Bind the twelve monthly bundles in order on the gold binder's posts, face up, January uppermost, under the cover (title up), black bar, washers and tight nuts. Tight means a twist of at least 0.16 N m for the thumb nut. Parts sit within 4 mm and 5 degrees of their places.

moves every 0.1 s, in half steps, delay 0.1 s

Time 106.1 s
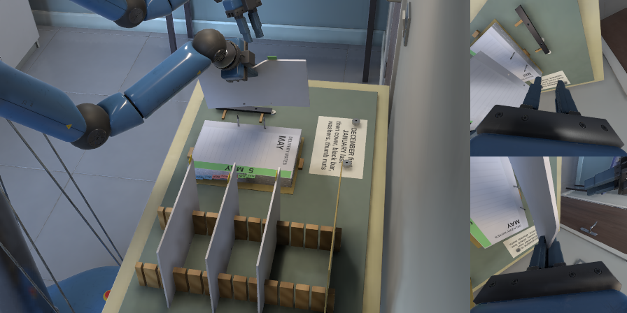C543 R497736581540571558507435575008e411710502 L500749640529588464578500563030e418705614

R485550510520510505500
R495550509518504500500
R500542500512500498500
R497530490506500499500
R494522473
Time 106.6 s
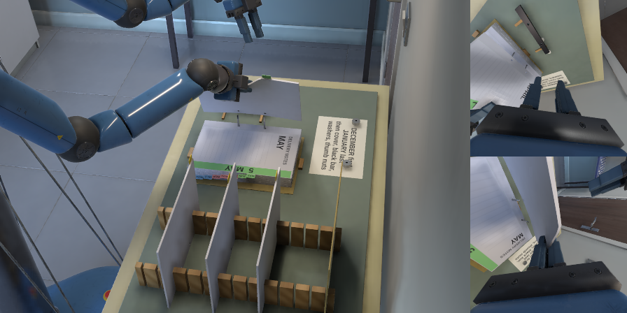C543 R494750582542564565514425564008e404716498 L500749640529588464578500563030e418705614

R490520458498500500500
R488522452494500501500
R490524456492500501500
R493524465492500501500
R494522473492500503500
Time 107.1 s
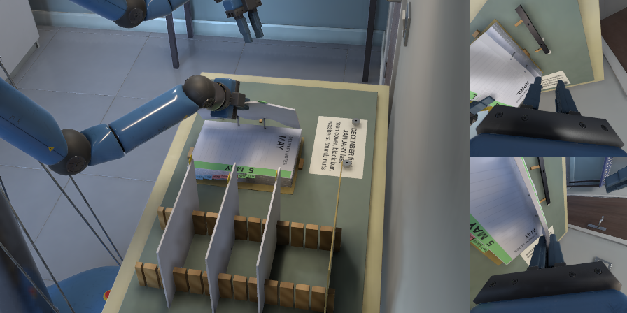C543 R491756572541567562515428568008e400720493 L500749640529588464578500563030e418705614

R496512483
R499504494498500500500
hold
hold
R498512488494500501500
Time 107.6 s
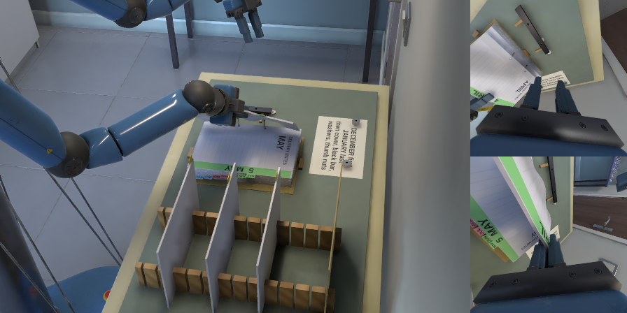C543 R491759569540569560515431570008e399720492 L500749640529588464578500563030e418705614

R495532475490500503500
R494546471486502502500
R494558473482502502500
R496578481477500505500
R500592488473500506500
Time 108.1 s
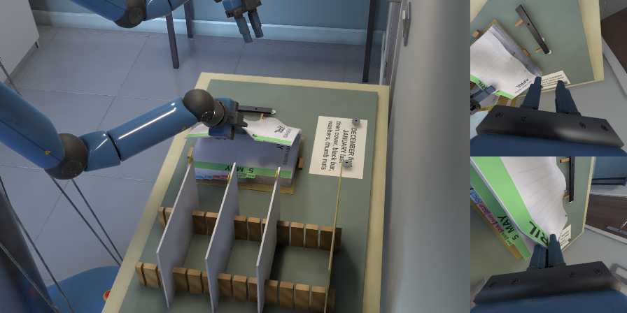C543 R489773563538579548517443580008e400720492 L500749639529588464578500563030e418705614

R501574496479500503500
R500548500486502502528
R500520502
hold
R502498502
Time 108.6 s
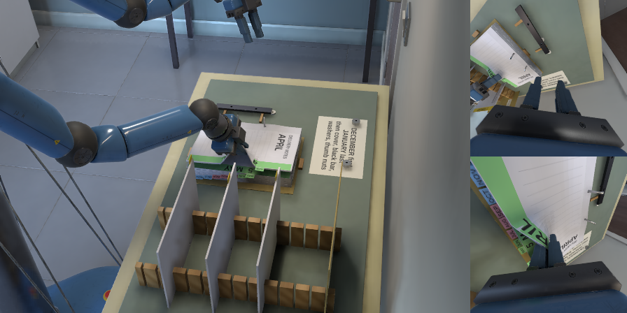C543 R489785562536585538519453586008e403717496 L500749640529588464578500563030e418705614

hold
R500500500500500500500
R498498500
hold
hold
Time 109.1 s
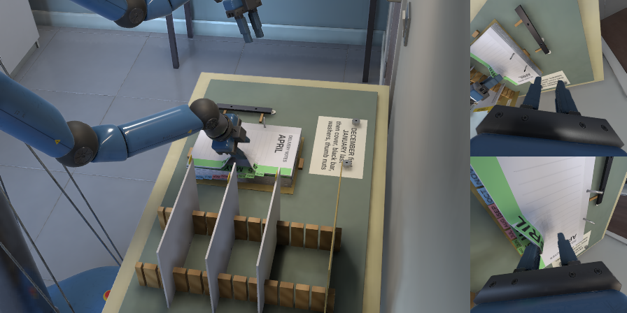C543 R490785562536585538519453586036e404717496 L500749640529588464578500563030e418705614

hold
R497506479490500503513
R492510458477500505500
R488502452473500506500
R490490452473500506500
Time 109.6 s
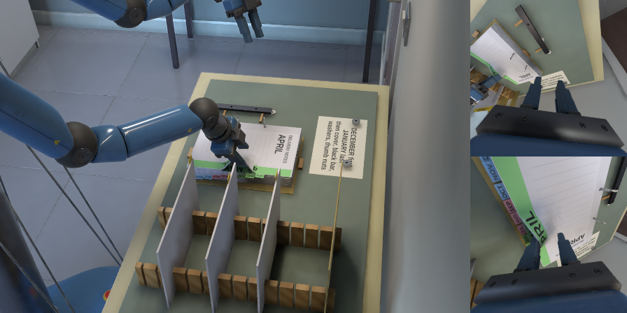C543 R488787556534589529519463591036e403717496 L500749640529588464578500563030e418705614

R490470452475500505500
R492454456477498503472
R495444463480486501500
R500440470482474498500
R508436473487466494500
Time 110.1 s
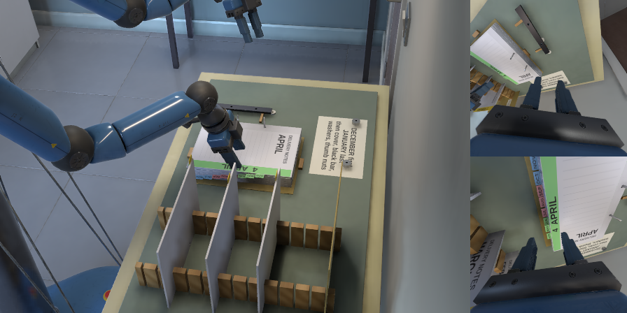C543 R486774544531594511510485598049e401719494 L500749640529588464578500563030e418705614

R512434471491464495500
R514434472495464495500
R514436470497462494500
R513438463497462494500
R512442459499462494500
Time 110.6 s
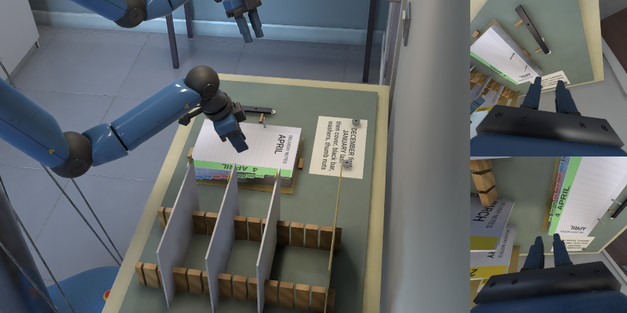C543 R490758537532593517478490597021e402719491 L500749640529588464578500563030e418705614

R508446455499462494500
R505452448499464494500
R502458442499464494500
R496466437499462494500
R493474432499462494500
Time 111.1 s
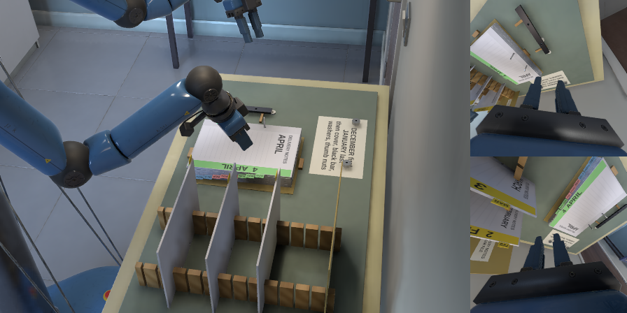C543 R491744523530592527445494583021e403720484 L500749640529588464578500563030e418705614

R490480428499464494500
R484488427499464494500
R479494431499462494500
R477498434499462494500
R476504436497462494500
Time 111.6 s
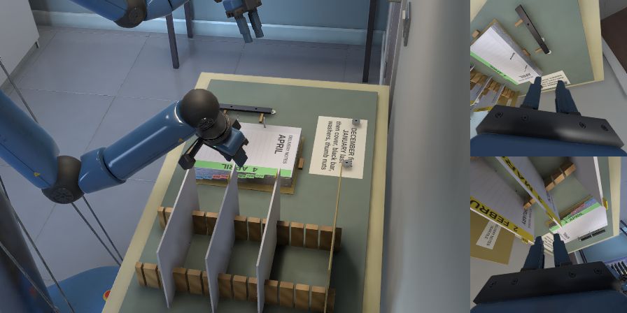C543 R486741502524590537417499555021e401722473 L500749640529588464578500563030e418705614

R477508444497462494500
R476512452497464494500
R477516461495466493500
R482520471495468495500
R488524482494480497500
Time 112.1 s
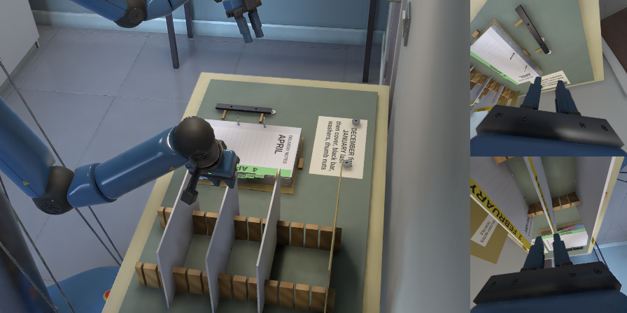C543 R480744489516590541403506524021e398723469 L500749640529588464578500563030e418705614

R495524489494494499500
R499514496496500501500
R500504500
hold
hold
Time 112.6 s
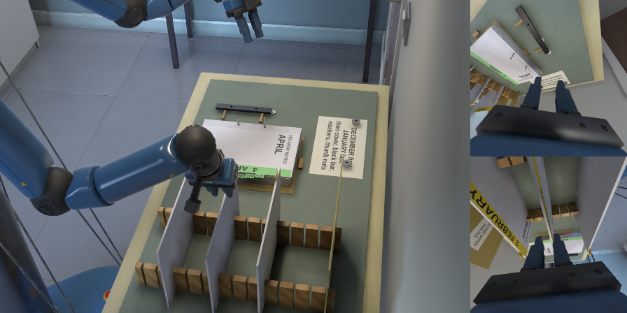C543 R480748488514591539403506521021e397724469 L500749640529588464578500563030e418705614

R499520496494500501500
R497540490490500501500
R496554485486500502500
R496560485483500504500
R497548490488500502500
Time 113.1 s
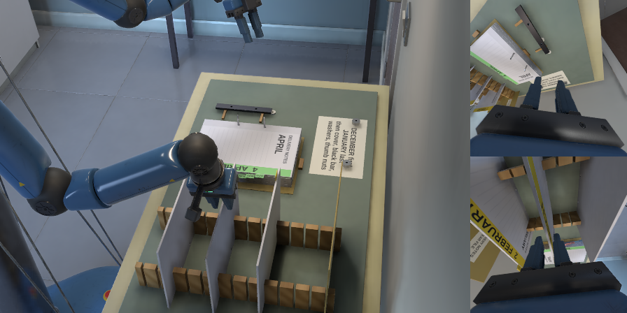C543 R479757486513594530402507521021e395724469 L500749640529588464578500563030e418705614

R499530492492500501500
R499514494
R498504498
hold
R500498500500500500478
hold
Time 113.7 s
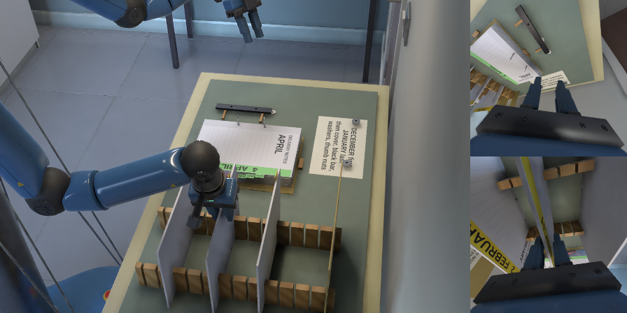C543 R479763484512596526402507520021e394725470 L500749640529588464578500563030e418705614

hold
hold
hold
hold
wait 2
R500478502
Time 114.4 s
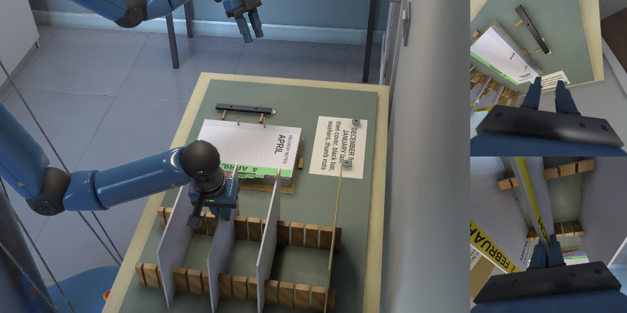C543 R479763484512596526402507520008e394725470 L500749640529588464578500563030e418705614

R501456508
R505434521508500497500
R507418535517500496500
R509412550521500497500
R511412564525502497500
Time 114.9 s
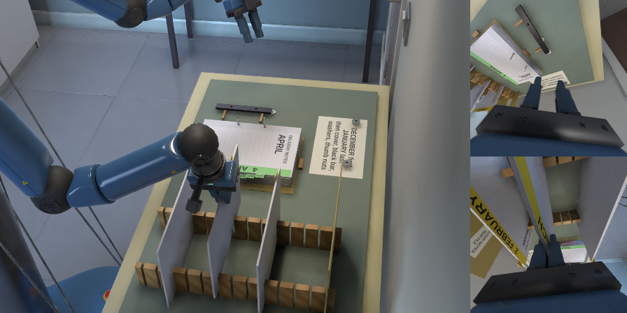C543 R480750488514594531402507521008e398724470 L500749640529588464578500563030e418705614

R515420571526510500500
R516430573526518502500
R516442577523524507500
R517450581521530509500
R517458583519532511500
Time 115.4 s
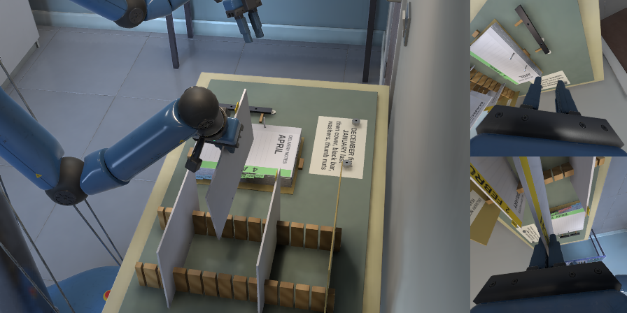C543 R484730508518585550406500534008e405720473 L500749640529588464578500563030e418705614

R517464583518532513500
R515474585516532514500
R515480585514532514500
R513486584514532514500
R511490582514532514500
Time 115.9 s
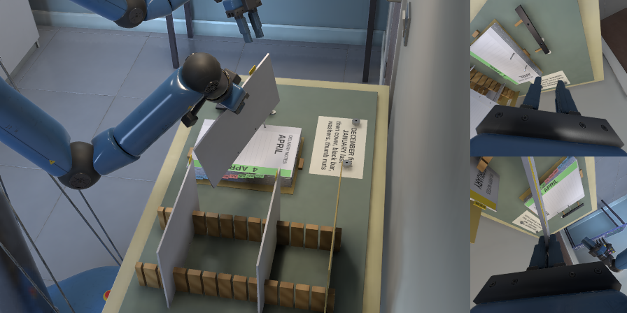C543 R489722531524579556422482560008e409717482 L500749640529588464578500563030e418705614

R509496580512532516500
R507500580512532516500
R506504575512532516500
R504508571512532516500
R505512567512532516500
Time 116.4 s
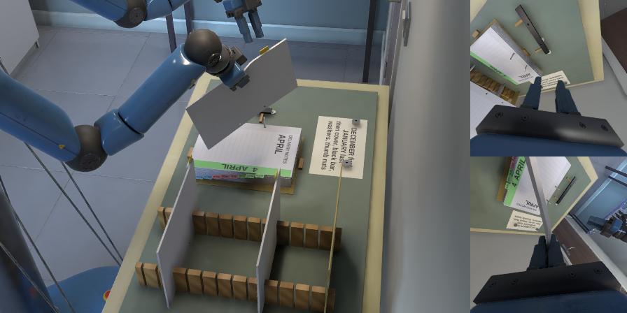C543 R492722556531577556450462578008e410714493 L500749640529588464578500563030e418705614

R504516563514532516500
R500522557514532516500
R499526552514532516500
R500528546514530516500
R501532540516530516500
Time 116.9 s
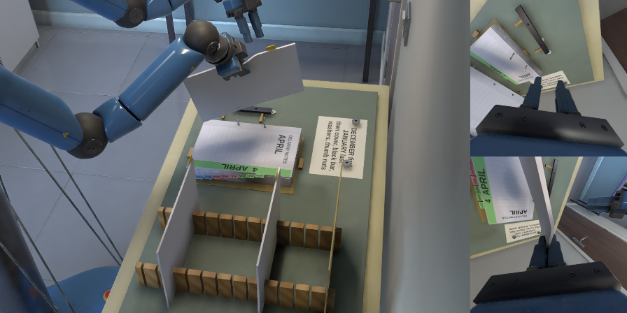C543 R493727571536575556479448583008e409713499 L500749640529588464578500563030e418705614

R501536534518530517500
R502540531520528517500
R503544525520524513500
R501548520521520511500
R500550514522512505500
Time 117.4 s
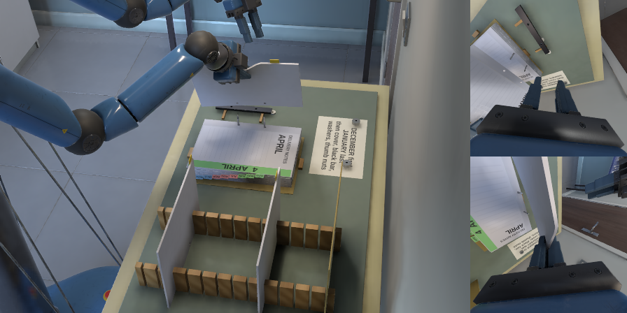C543 R494738581540571558510434575008e407713501 L500749640529588464578500563030e418705614

R501550508518504498500
R500542500512500498500
R497530490508500499500
R492522473502500498500
R490520456498498500500
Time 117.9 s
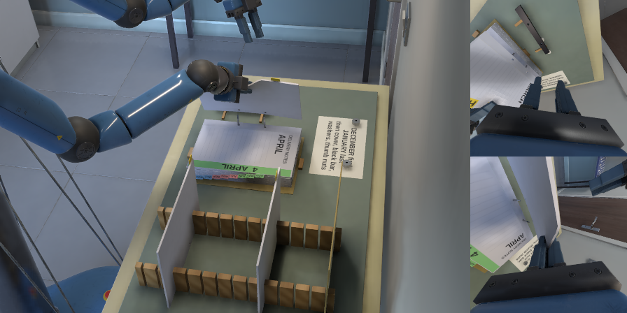C543 R494751582542563565515425564008e403717497 L500749640529588464578500563030e418705614

R490522452494498501500
R490524456492500501500
R491524462492502501500
R494522473492500503500
R496512485
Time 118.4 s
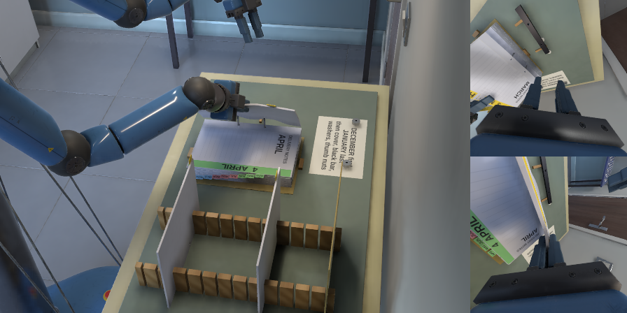C543 R491757571541567561515429568008e400720492 L500749640529588464578500563030e418705614

R499502496498500500500
hold
hold
R496514485496500501500
R494532473490500503500
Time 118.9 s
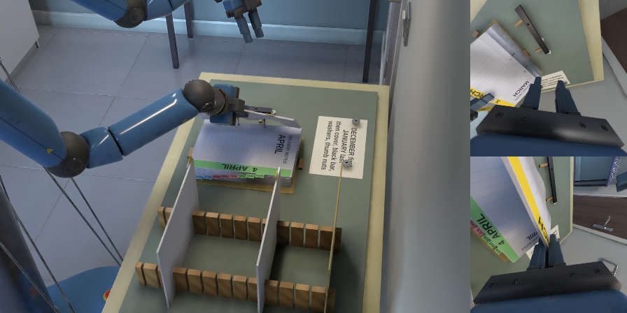C543 R491759569541569560515431570008e399720492 L500749640529588464578500563030e418705614

R494548469486500502500
R494558473481500504500
R494576481477502505500
R497584490473502506500
R501568496477500505500
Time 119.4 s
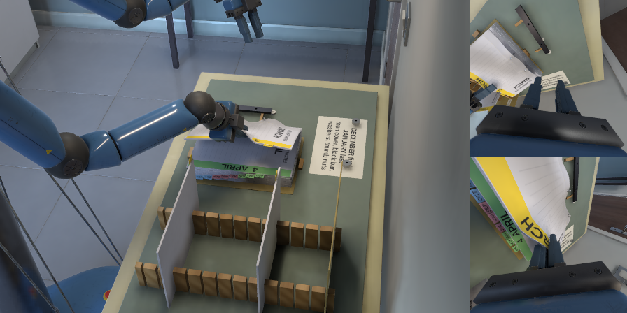C543 R489773563538579548517443580008e400720492 L500749640529588464578500563030e418705614

R500542500486500502528
R500520502
R500504502500500500500
hold
hold
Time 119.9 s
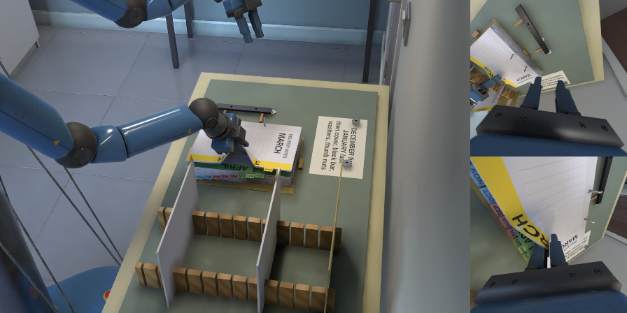C543 R489784562536585538518453586019e403717496 L500749639529588464578500563030e418705614

R500498502
hold
hold
hold
R495504479488500502513
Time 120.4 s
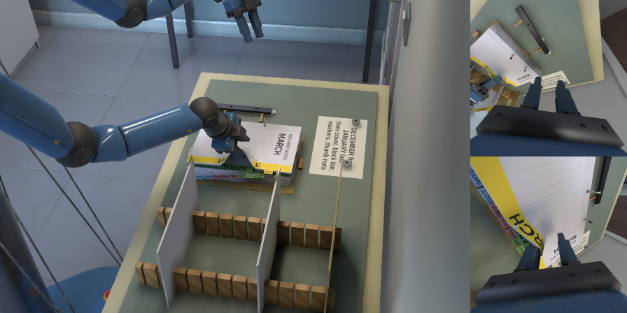C543 R490784562536585539518453586036e403717496 L500749640529588464578500563030e418705614

R492510458477500505500
R490504452473500506500
R489490450473500506500
R490470452475500505500
R492454456477498503473
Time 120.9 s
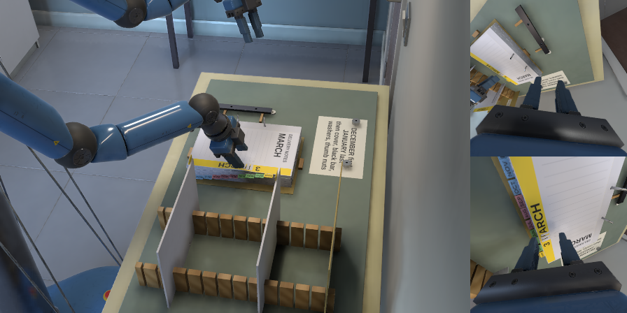C543 R487784551532593520520473594049e402718495 L500749640529588464578500563030e418705614

R505446462480486501500
R518444468484474498500
R532440470490466497500
R541440469493464495500
R549440468497462495500
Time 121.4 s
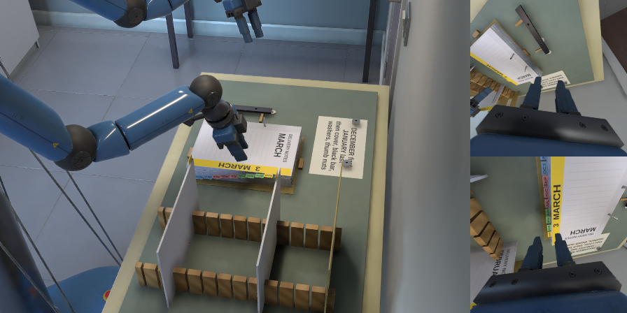C543 R490770542531594512503486599022e404717494 L500749640529588464578500563030e418705614

R551440465499462496500
R550440460499464494500
R548442456499462494500
R545444452501462494500
R540448445501462494500
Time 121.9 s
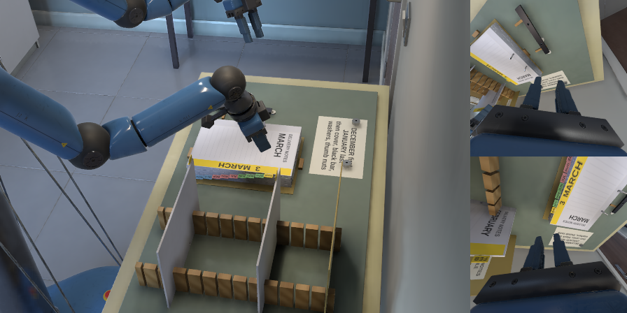C543 R504754532530593521467489594022e414713490 L500749640529588464578500563030e418705614

R532454440501462494500
R525460435501464494500
R516470429501464494500
R510478427501462494500
R502486426499462494500
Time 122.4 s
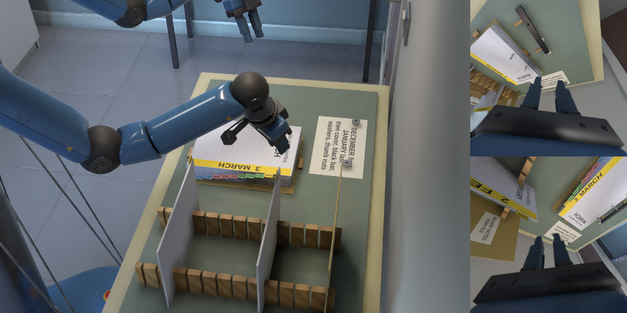C543 R512742515525591532436491576022e422709481 L500749640529588464578500563030e418705614

R494492423499462494500
R486500425501462494500
R481506429501462494500
R478510437499464494500
R477514444497464495500
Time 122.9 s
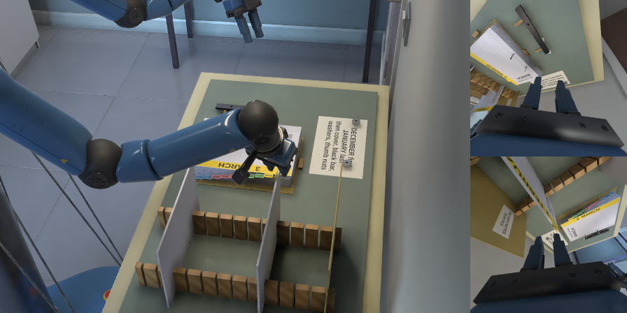C543 R510741495517590541412495548022e423709470 L500749640529588464578500563030e418705614

R478518455497464495500
R481518465497468495500
R489524478494480497500
R495524489492494501500
R499514496
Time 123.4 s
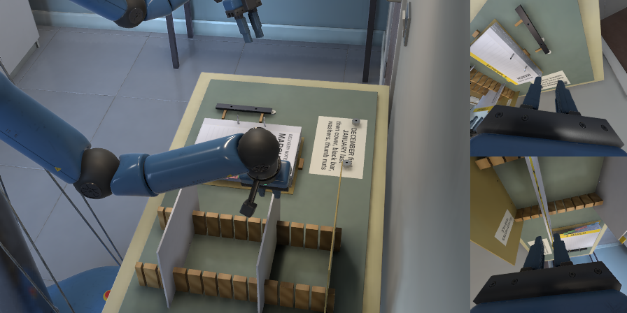C543 R505746483509591542402500521022e422709465 L500749640529588464578500563030e418705614

hold
R500500500500500500500
hold
R498502498
R499518494496500499500
R497538490490500501500
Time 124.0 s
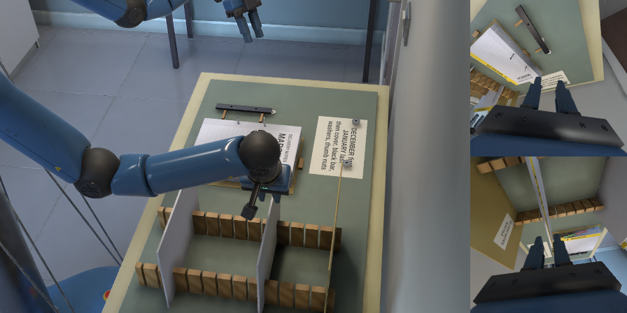C543 R505748483508592540402500520022e422709466 L500749640529588464578500563030e418705614

R498554488486500502500
R496560485483500504500
R495550489488500502500
R497532492492500501500
R499514496
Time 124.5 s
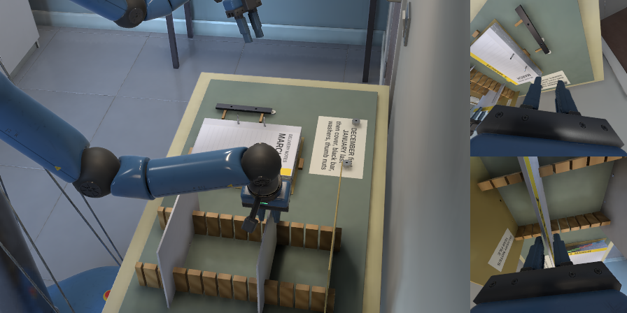C543 R504761480506596529402500520022e421710467 L500749640529588464578500563030e418705614

hold
hold
R500498500500500500478
hold
hold
R498500500
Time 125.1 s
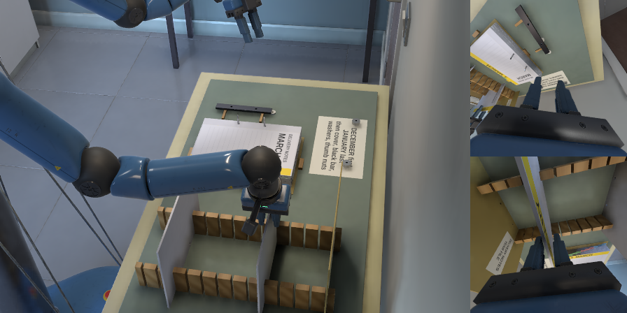C543 R504763479506596527402500520011e421710467 L500749640529588464578500563030e418705614

hold
hold
hold
hold
R502478502
R501454506
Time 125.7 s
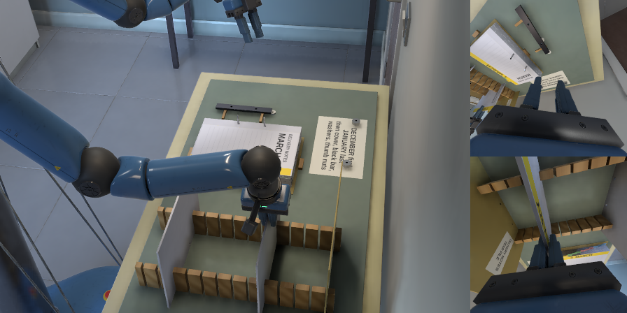C543 R504763479506596527402500520008e421710467 L500749640529588464578500563030e418705614

R506432519508500499500
R507420535516500498500
R509412550521500495500
R511410564525502495500
R510418572526510500500
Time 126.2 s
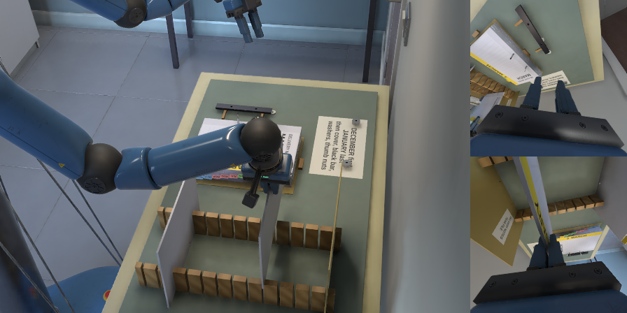C543 R507740490509591541402500521008e424708468 L500749640529588464578500563030e418705614

R508426574524518503500
R504436575521524507500
R499444579521528509500
R497452580519532511500
R495460582515532512500
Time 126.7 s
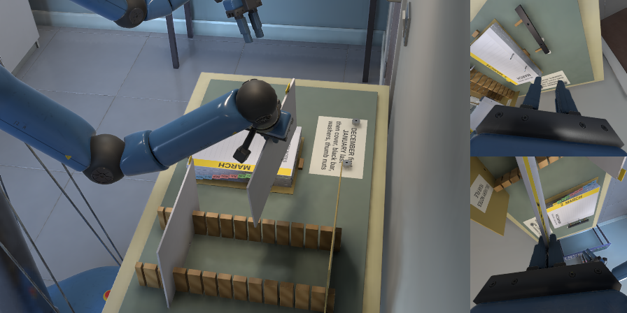C543 R508725509514582555409489540008e426707473 L500749640529588464578500563030e418705614

R491468584514532514500
R488474585514534514500
R486480585512534514500
R484484585510532514500
R482492584510532515500
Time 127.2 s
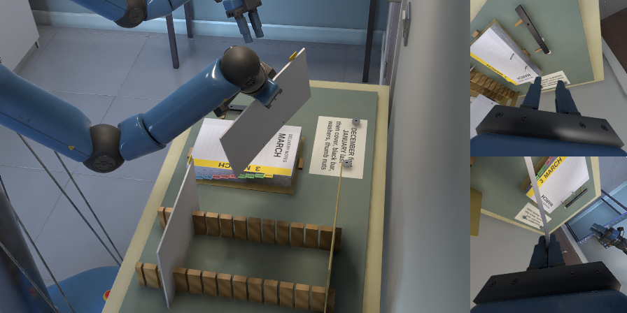C543 R505718533522578559428472564008e423708482 L500749640529588464578500563030e418705614

R481500582510534515500
R479506580510534515500
R479510580512534516500
R480514576512532516500
R478520572510532515500
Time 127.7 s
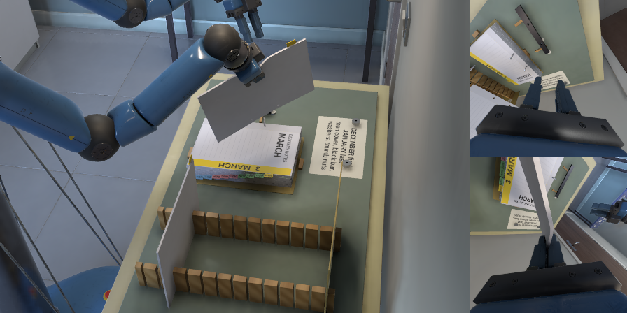C543 R500719555529576558457457579008e418710492 L500749640529588464578500563030e418705614

R479526566512532516500
R481530562512532516500
R484534556514532516500
R485538550514532514500
R488544543516530514500
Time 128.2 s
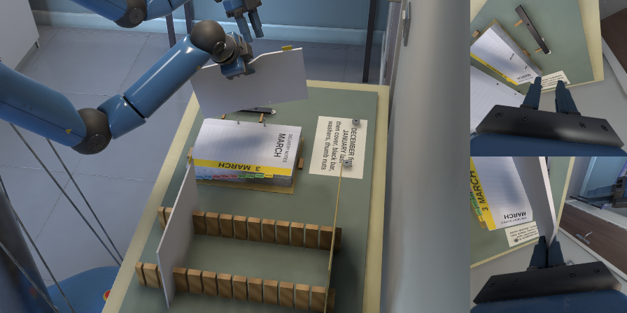C543 R495728573536575556490443582008e412711499 L500749640529588464578500563030e418705614

R491546537518528515500
R494548531520524513500
R497550526521520509500
R498552518520512503500
R499552510518504498500
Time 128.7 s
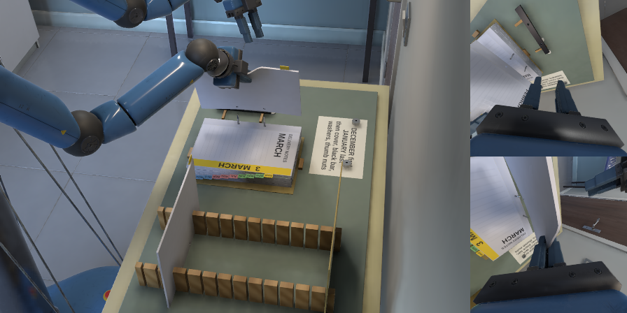C543 R494742582541569560515430570008e407714501 L500749640529588464578500563030e418705614

R500540500514500498500
R498528488
R494522471
R492520458498500500500
R490522454494500501500
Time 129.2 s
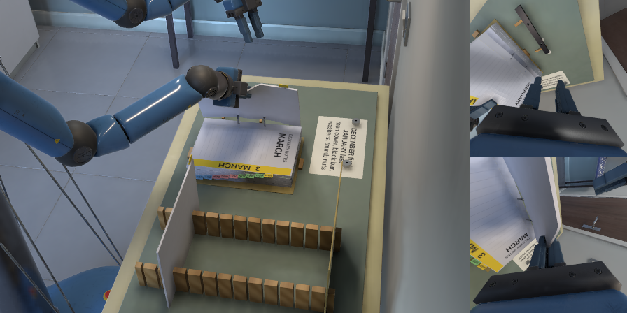C543 R493752579542564564514425565008e403717497 L500749640529588464578500563030e418705614

R490524456492500501500
R491524462492500501500
R494522471492500503500
R496514485
hold
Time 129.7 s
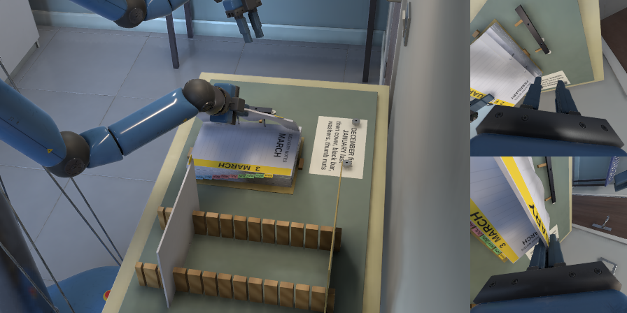C543 R491758569541569560516430570008e399720492 L500749640529588464578500563030e418705614

hold
hold
R496514485494500499500
R494532473490500501500
R494546471485500504500
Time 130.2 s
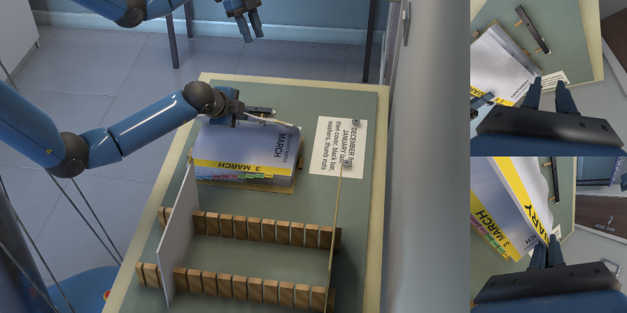C543 R491761567540571557516433572008e399720492 L500749640529588464578500563030e418705614

R496558473481500504500
R496574481477500505500
R497580490473500504500
R498562498479500505500
R500540500487500504528
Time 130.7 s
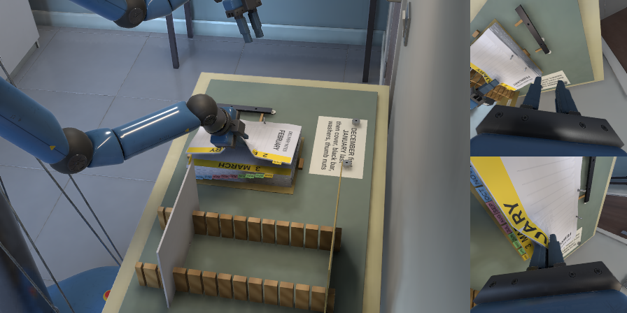C543 R489780562537583542518449584008e401719493 L500749640529588464578500563030e418705614

R500516502494500501500
hold
hold
hold
hold
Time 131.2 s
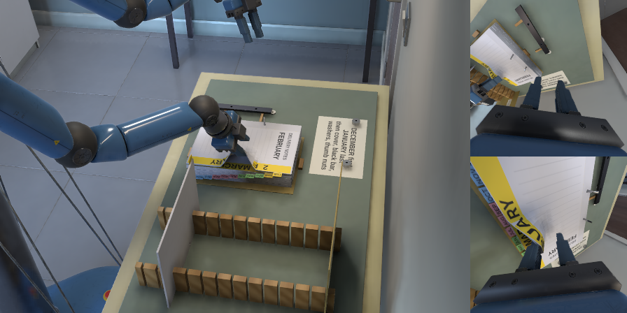C543 R490783562536585538518453586036e403717496 L500749640529588464578500563030e418705614

hold
hold
R495506479490502503513
R492512458477502505500
R489504450473500506500
R490488452473500504500
